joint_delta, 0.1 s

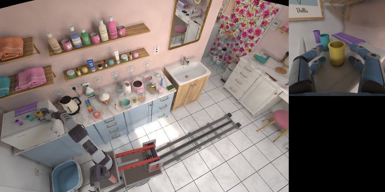R joints 61 12 107 113 39 -35, 768 -522 513, 89 -42 -16, -43 -90 0, 65, tips 19 -40 147, 18 40 146, -18 40 147, -18 -40 146. Torso joints 312. Base. Camera 29 468 1765, -18 -57 -80, -95 31 -1

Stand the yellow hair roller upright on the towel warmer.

R509489512493507504501t500500500i500500500m500500500r500500500 B500500500
